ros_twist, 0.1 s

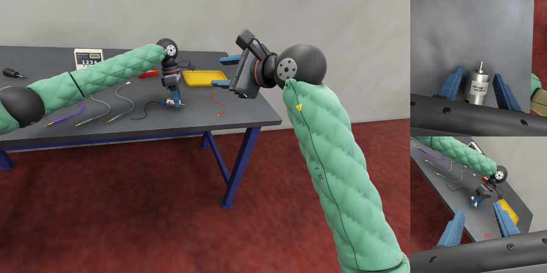R 795 -171 303, 43 79 -43, 72 -1 70, 50. L 998 35 23, -15 -37 -92, -92 -30 27, 52. Camera 284 -295 543, 73 19 -66, 36 -92 13

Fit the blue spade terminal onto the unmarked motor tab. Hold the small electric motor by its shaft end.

right_twist: {linear: {x: 0.003, y: 0.003, z: -0.001}, angular: {x: 0.00, y: 0.00, z: 0.00}}
right_gripper: {position: 0.050}
left_twist: {linear: {x: 0.000, y: 0.001, z: 0.000}, angular: {x: 0.00, y: 0.00, z: 0.00}}
left_gripper: {position: 0.055}
